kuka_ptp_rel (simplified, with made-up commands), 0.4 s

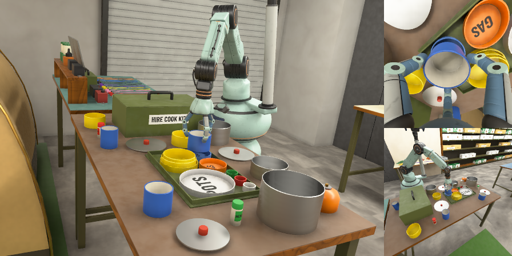R joints -46 40 87 -7 48 28, 373 414 97, -1 1 -100, 92 39 0, 84, tips 0 -52 147, 43 23 147, -43 24 147. Torso joints 275. Base. Camera 965 1519 490, -43 -86 -28, -90 42 9

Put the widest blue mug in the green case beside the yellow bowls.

PTP_REL {A1 0.15, A2 2.63, A3 -0.01, A4 -0.30, A5 -2.65, A6 0.30}
GRIP(69.2)
